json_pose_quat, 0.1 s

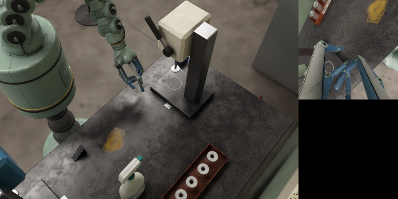R 441 -53 102, 34 -40 -85, -36 78 -52, 55, tips 0 -36 191, -37 12 116, 19 26 192, -19 26 192, 30 10 149. Camera 470 -792 1180, 1 53 -85, 100 -4 -1
{"arm": {"position": [0.441, -0.053, 0.102], "rotation": [0.124, -0.224, 0.935, -0.246], "gripper": 0.055, "thumb": [0.000, -0.036, 0.191], "index": [-0.037, 0.012, 0.116], "middle": [0.019, 0.026, 0.192], "ring": [-0.019, 0.026, 0.192], "little": [0.030, 0.010, 0.149]}}

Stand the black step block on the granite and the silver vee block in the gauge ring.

{"arm": {"position": [0.473, -0.009, 0.105], "rotation": [0.193, -0.224, 0.931, -0.214], "gripper": 0.054, "middle": [0.019, 0.025, 0.191], "ring": [-0.018, 0.026, 0.191], "little": [0.031, 0.011, 0.147]}}
